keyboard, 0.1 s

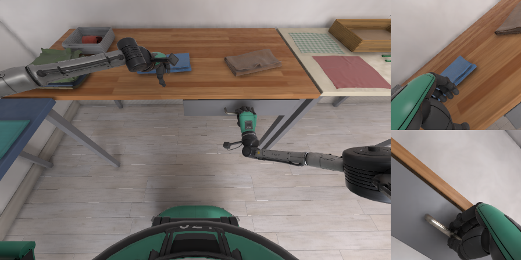R 220 558 467, 1 51 86, -2 -86 51, 0, tips 16 39 124, 26 53 125, 4 53 125, -12 57 121, -27 54 109. L -124 373 504, 7 98 20, -12 21 -97, 54, tips 15 -12 125, 21 -81 125, 4 -81 125, -13 -82 122, -27 -84 109. Base. Head 0 49. Camera 1267, 0 84 55, 100 0 0

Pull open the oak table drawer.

R> s2
